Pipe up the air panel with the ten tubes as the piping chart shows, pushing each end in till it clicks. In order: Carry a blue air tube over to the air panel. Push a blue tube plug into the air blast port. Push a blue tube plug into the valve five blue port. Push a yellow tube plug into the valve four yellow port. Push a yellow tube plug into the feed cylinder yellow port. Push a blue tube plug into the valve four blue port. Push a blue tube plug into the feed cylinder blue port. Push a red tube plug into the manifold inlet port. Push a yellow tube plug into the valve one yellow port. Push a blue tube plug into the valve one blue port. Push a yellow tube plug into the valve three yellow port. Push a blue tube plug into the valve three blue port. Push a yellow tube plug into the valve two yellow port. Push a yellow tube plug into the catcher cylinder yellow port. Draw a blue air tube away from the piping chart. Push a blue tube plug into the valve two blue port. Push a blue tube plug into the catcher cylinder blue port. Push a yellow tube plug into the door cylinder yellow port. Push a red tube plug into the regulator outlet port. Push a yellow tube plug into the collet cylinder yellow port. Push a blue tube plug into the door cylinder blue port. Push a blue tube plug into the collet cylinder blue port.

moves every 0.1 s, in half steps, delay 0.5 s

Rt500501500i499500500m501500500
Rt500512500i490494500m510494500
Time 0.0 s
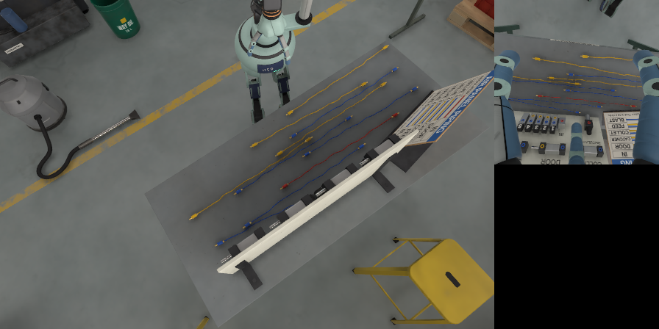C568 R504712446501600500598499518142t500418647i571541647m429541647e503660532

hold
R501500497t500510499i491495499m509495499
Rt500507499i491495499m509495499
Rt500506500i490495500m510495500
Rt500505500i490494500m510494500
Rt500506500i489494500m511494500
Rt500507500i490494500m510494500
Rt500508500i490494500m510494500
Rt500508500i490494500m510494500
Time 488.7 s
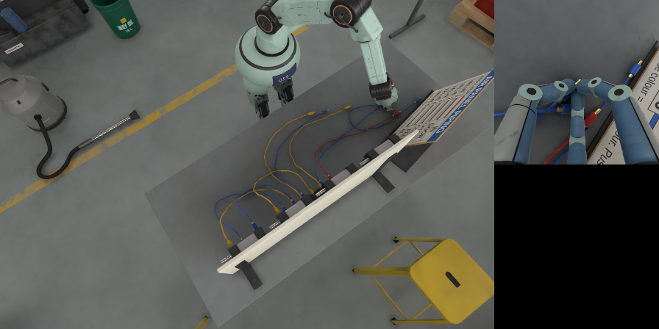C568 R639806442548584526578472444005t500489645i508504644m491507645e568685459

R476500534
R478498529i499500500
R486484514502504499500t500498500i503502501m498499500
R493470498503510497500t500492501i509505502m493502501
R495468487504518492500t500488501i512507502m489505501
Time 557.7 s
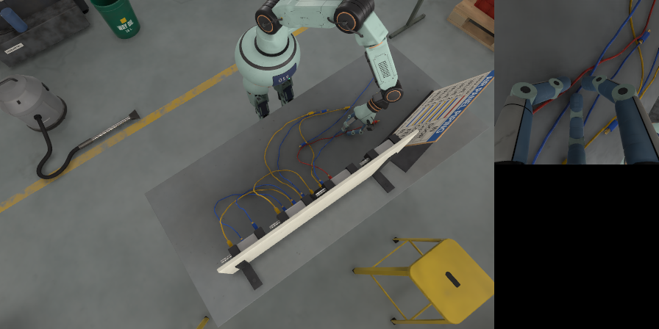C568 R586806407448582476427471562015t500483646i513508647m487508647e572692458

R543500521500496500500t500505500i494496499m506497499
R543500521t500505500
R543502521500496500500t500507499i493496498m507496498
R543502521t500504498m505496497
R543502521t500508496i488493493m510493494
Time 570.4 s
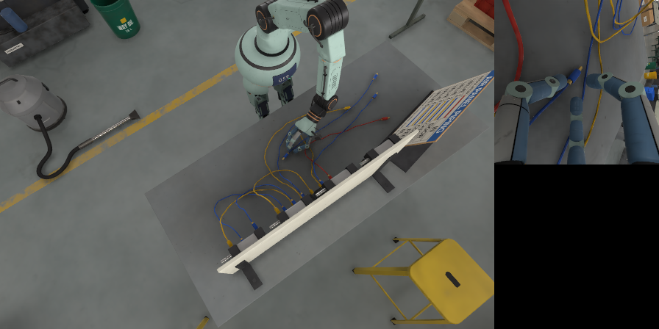C568 R522803386444559442417459539029t500477647i520511647m480511646e547683443

R496520499502500499500i490494500m508493501
R496516499t500496501i496498498m499496499
Rt500496500i496498496m502492496
Rt500499499i494497495m505490494
hold
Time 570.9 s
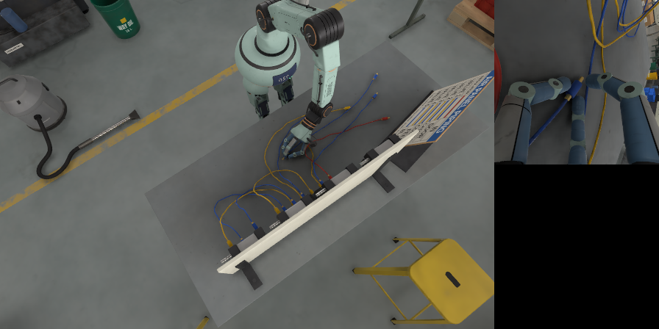C568 R518808381444558441417460539020t500486644i518510647m486512646e544688438

R497510503t500501500i495497497m506489496
R497508503
R497506503
hold
hold
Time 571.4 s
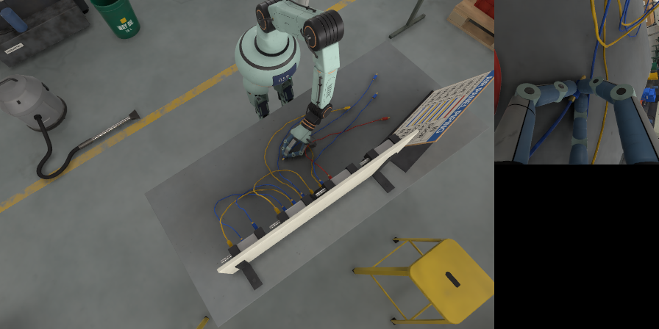C568 R518809381444558441417460539008t500491642i509505644m490513645e545689437

hold
R498506501i496499499m506491496
R498504501
R498500501
R498496501
R498490501
R501480502i501500501m505493497
R503466503t500503499i504501502m502495498
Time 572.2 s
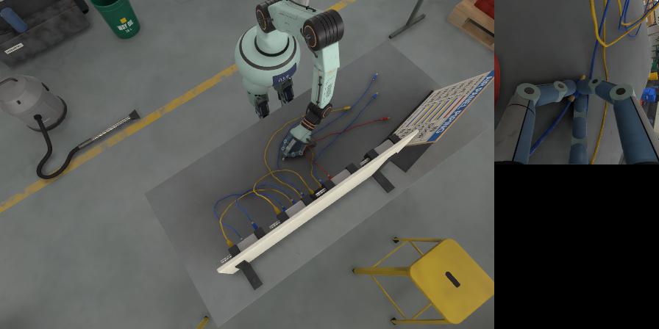C568 R518809381444558441417460539007t500490643i508504643m490512645e544689437

R504456505
R504454505t500502499i501501500m500496499
R504458505t500501500i501502500m499497500
R503474501
Rt500502499i500501500m501497499
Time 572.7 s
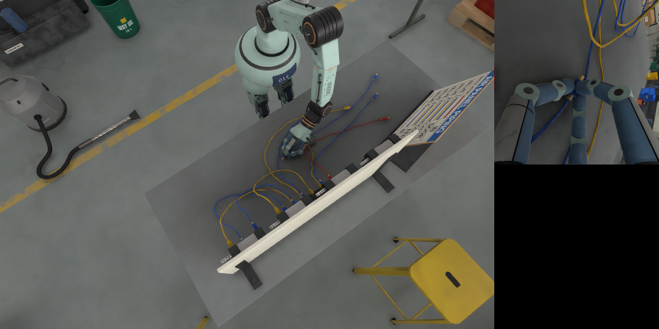C568 R517806381444559442417460539006t500488644i507503643m490510645e544686439

R500500500t500503499
hold
hold
R499486496498492501500m501498499
R497472492499482503500
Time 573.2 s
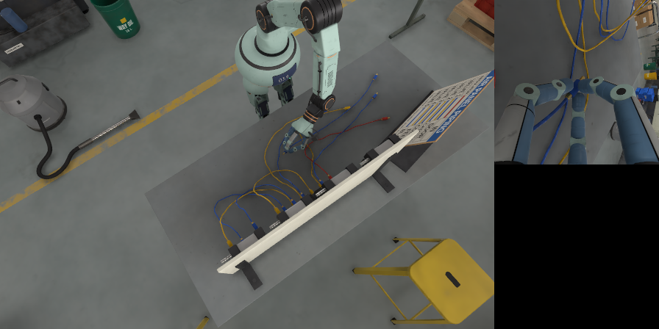C568 R518796382444559442417460539010t500487645i510506644m489510646e542677444

R496464489499474503500
R495460487496472501500
R497460486496470501500
R498462484498470501500t500502499
R500466483498470501500
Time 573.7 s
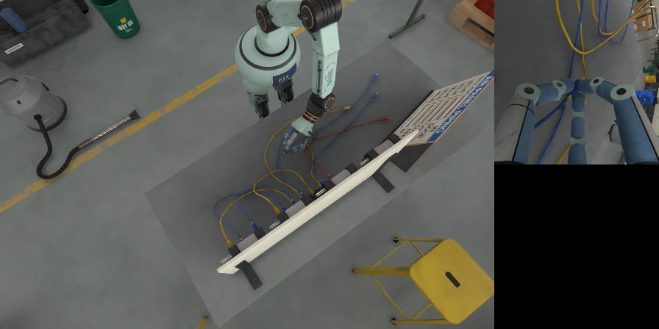C568 R518794382446558439416460536010t500487645i509506644m488510646e541676445

R500468481498470501500
R500472481498470501500
R501472478497470499500
R501476478497470499500
R501480478500470500500
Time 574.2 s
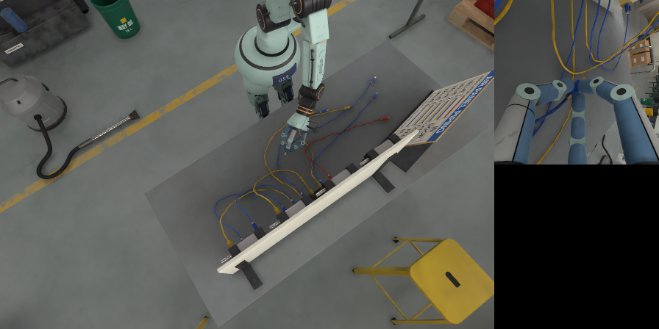C568 R518783377464556425410459513010t500487645i509506644m488510646e533667450

R505482477500470500500
R505484477499470498500i499499500m503498499
R505488477499468498500i500499500m502498499
R504490475500468500500
R506494475502470499500t500503499i499499500m503498499
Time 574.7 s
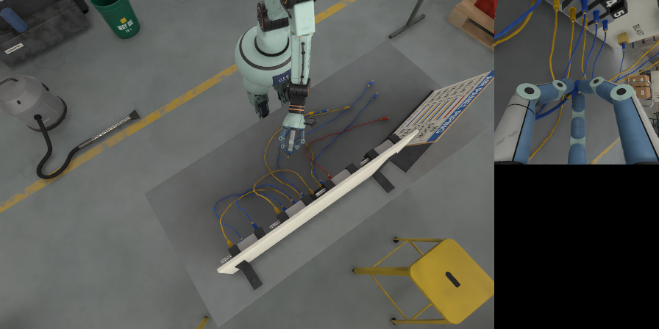C568 R519776371485554417410458488010t500488645i509506644m488510646e524661454

R508496474502470499500t500504498i498499499
R510500475502468499500t500505498i497499499m505497498
R510504473502468499500t500503498i499500499m503497498
R510508469502470499500t500502499i501500500m502497499
R513512466502470499500t500503499i501500500m502496499
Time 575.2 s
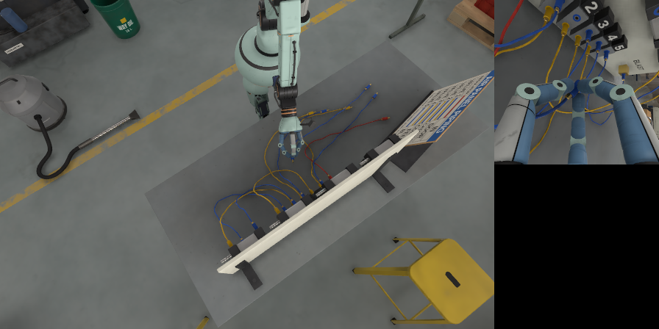C568 R520772365509554417417458464009t500488645i509505644m489510646e516660454

R520518459502468499500t500501500i502501502m500497500
R525526451503470501500t500502499i501501501m501497499
R533534442503478501500t500501499
R536534441503486501500t500502498i499500499m502497498
R535526448503494501500t500504498i498499499m503497498
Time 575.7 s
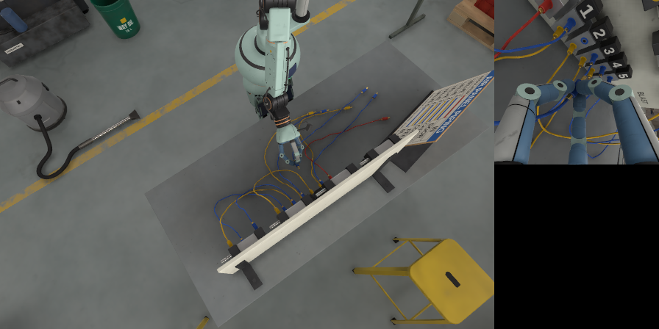C568 R523773357531556423430459442008t500488645i508504643m490511646e510663450

R528518460503498501500t500505498i498499499m504497498
R516508479501500502500t500505498i497498499m505496498
Ri499499499m504496498
Rt500501500i502501501m500497500
Rt500502499i502501501m501497499
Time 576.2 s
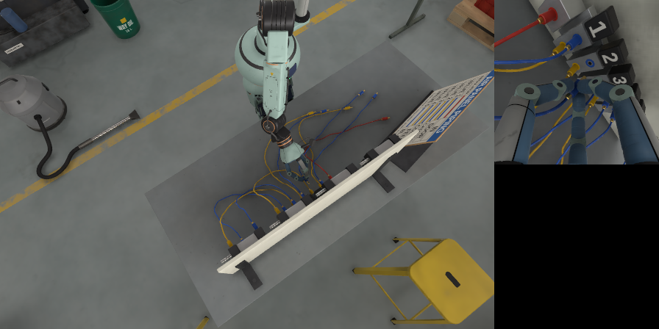C568 R532780342545558432444460428008t500488645i508505644m489510646e508674438

Ri501500500m503496498
Rt500501499i502501500m501497499
Ri501501501
hold
hold
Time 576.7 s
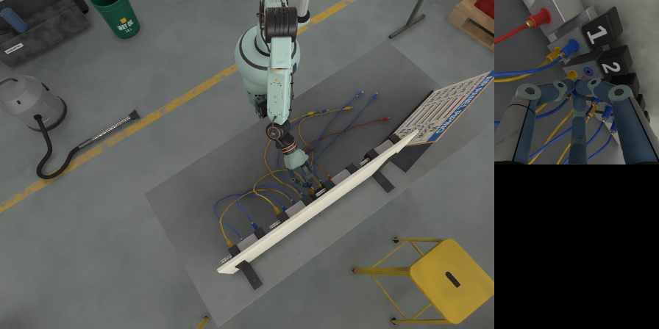C568 R534782339545559433444460428008t500488645i507504644m489511646e510678435

R502500499503500501500
R502500495511500507500t500504499i498499499m503497499
R504500492517498511500
R502500493512500509500t500505498i497498498m504497498
Rt500503498i499499499
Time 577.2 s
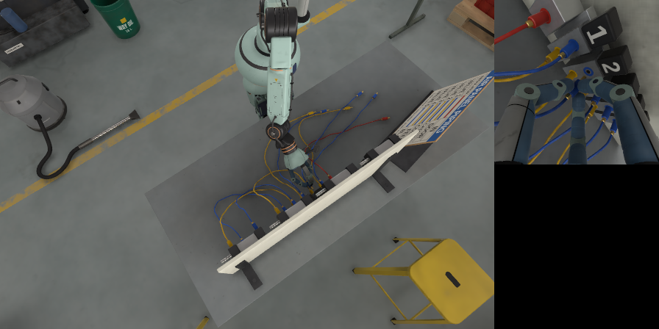C568 R534782339545559433444460428009t500487645i509505645m489510646e510678435

Rt500504498
hold
hold
hold
hold
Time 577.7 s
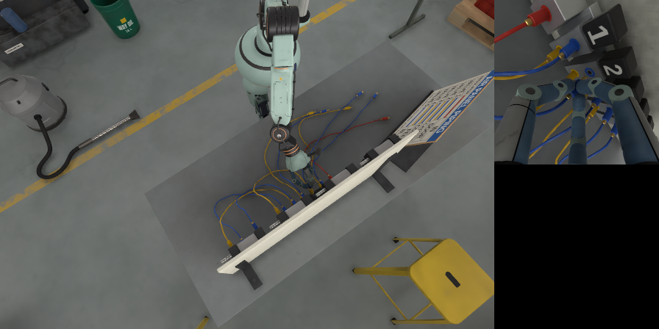C568 R535782337541567438446463424007t500489645i507504644m489511646e511678436

hold
hold
hold
hold
hold
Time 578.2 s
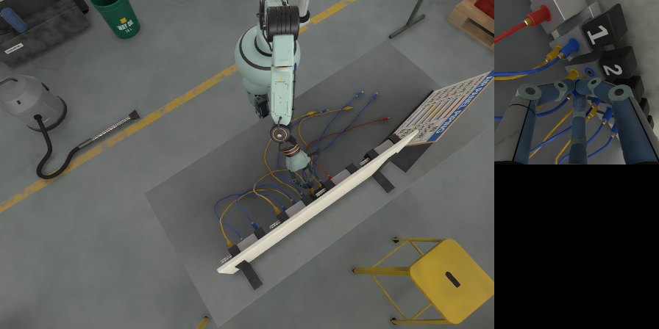C568 R535782337541567438446463424007t500489645i507504643m490511646e511678436

hold
hold
hold
hold
hold
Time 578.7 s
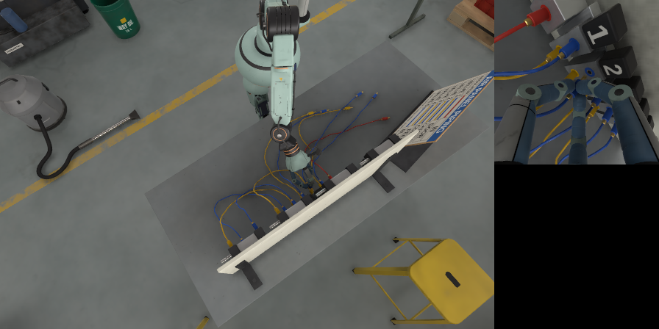C568 R535782337541567438446463424007t500489645i507504643m490511646e511678436

hold
hold
hold
hold
hold
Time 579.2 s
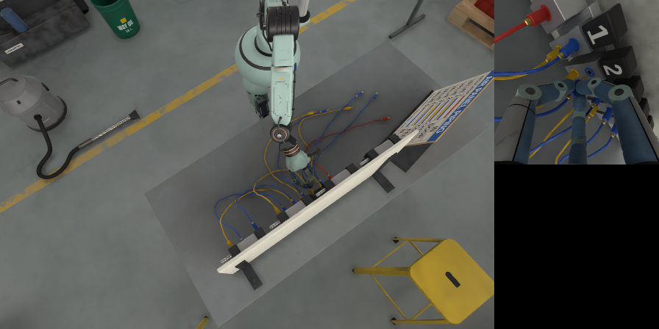C568 R535782337541567438446463424007t500489645i507504643m490511646e511678436

hold
hold
hold
R506496498500502500500
R509492497500504500500
R509494495
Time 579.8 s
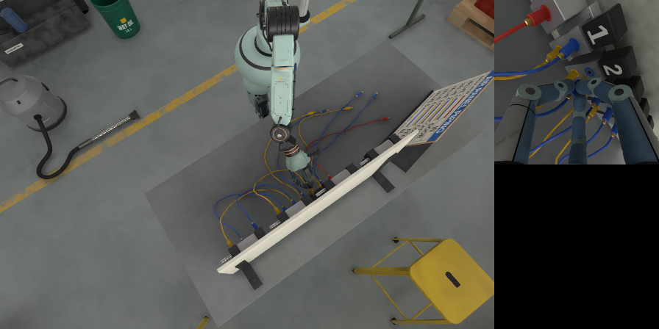C568 R535782337541567438446463424007t500489645i507504643m490511646e511678436

R504500492
R502504493
R501504496
R501502496
R501502496
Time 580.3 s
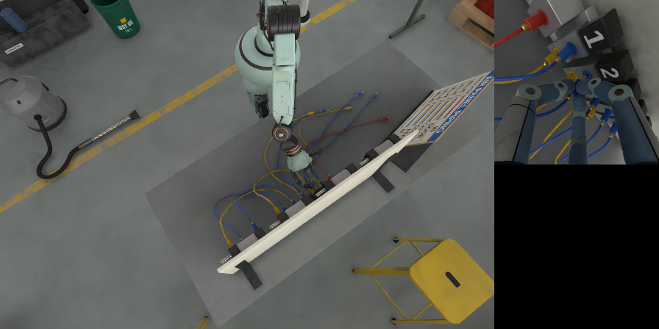C568 R536781337540567437445463425007t500489645i507504643m490511646e512677436

R501500497
R501498497
R503498497t500501500i499500500m503495498
R503500497t500501500i498499499m503495498
R502502495t500498503i502501503m499498502
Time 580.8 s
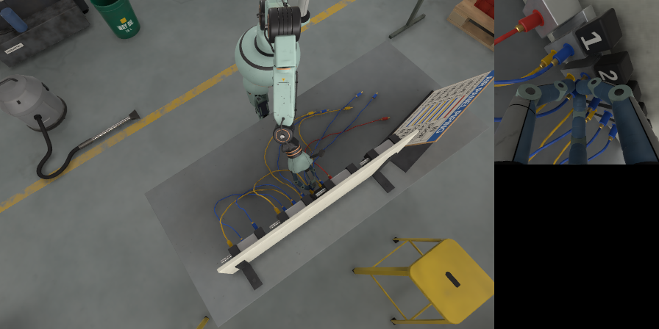C568 R537782335540567437445463425007t500489645i507504643m490511646e512678435

R502502495t500498501i502501501m498500501
R505500496t500499502i502501503m499500503
R505500496t500502499i498499499m502499499
R501500497t500501500i499500500m501500500
Rt500500501i500500501m500500501
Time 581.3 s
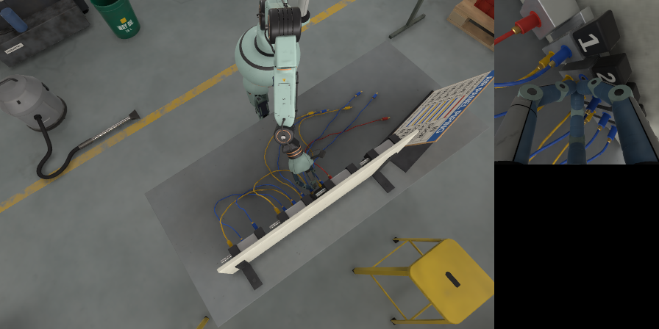C568 R537782334540567437445463425001t500491644i507504644m493505644e513679435

R500500500t500493501i506503501m494504501
R498500505494500496500t500489501i510505501m490505501
R494498508486498490500
R489498512480498486500m494503500
R488500513475498483500
R488502513472498482500i501501500
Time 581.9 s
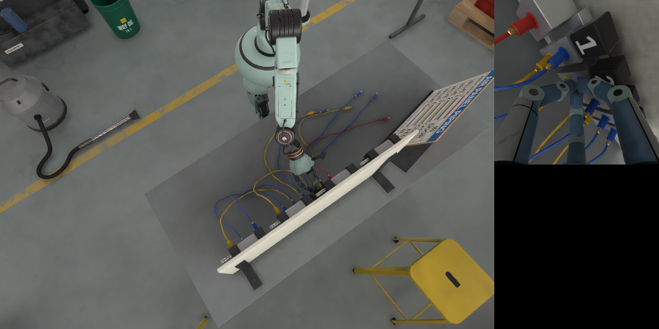C568 R538782333540567437445463425003t500491646i508505646m492505646e513679434

R489502510470498481500
R490506508472500480500
R492508507472500480500
R494512506472500482500
R496512506474500481500
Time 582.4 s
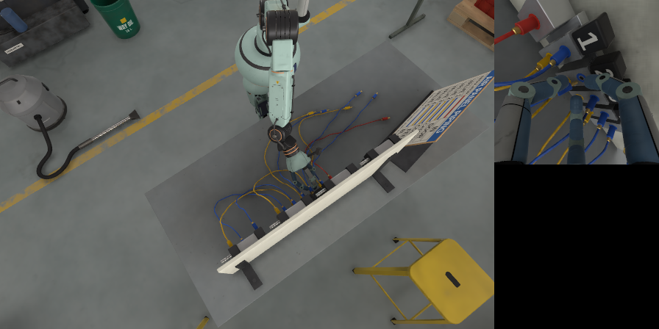C568 R536781336547554430442458430024t500480647i518510647m482510646e510680434

R499510503478500485500
R499508503483500489500
R501506502491500493500
hold
hold
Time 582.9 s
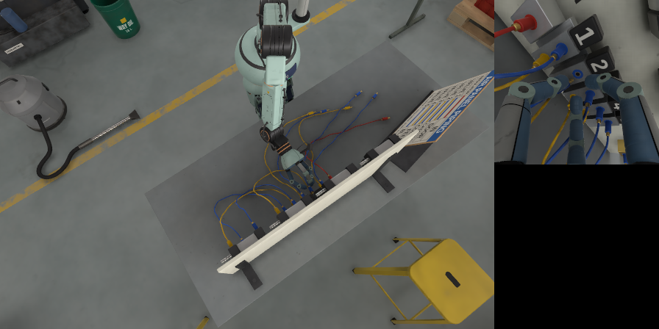C568 R534782338553526420435451441025t500480647i518510647m482510646e506690428

R500500500
Rt500498500i501501500m499501500
R504506494501506502500
R511514490503510503500
R514520486505514502500
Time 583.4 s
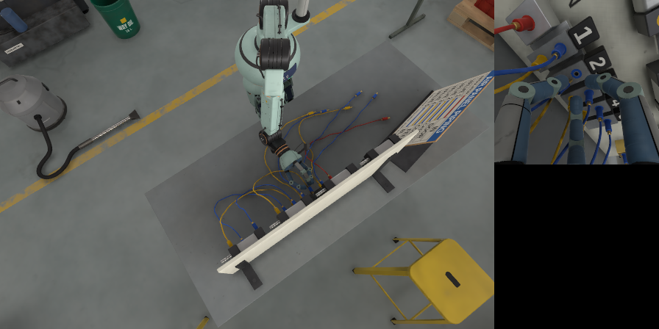C568 R533784338555511417431450448025t500480647i518510647m482510646e505698424

R512522487508518504500
R509520490508516504500
R507512495505512502500
R503506497
hold
R500502500500502500500t500500499
